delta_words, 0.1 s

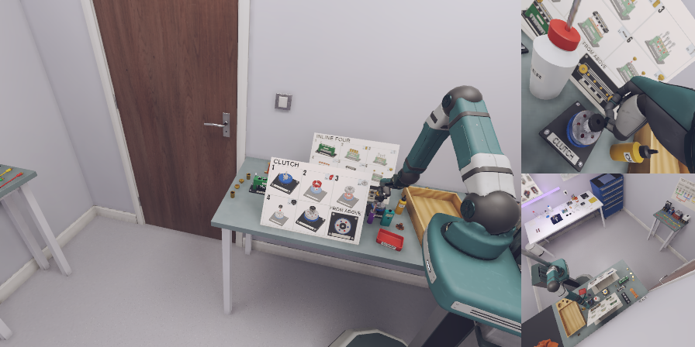R 626 793 1035, 0 100 0, 8 0 100, 0, tips 14 45 105, 19 53 109, 7 45 63. Base. Camera 859, 3 55 83, 100 -6 0

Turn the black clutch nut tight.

R left 5 down 1 near 46 tipaway 0t504499499i501496497m500501498 B500500499
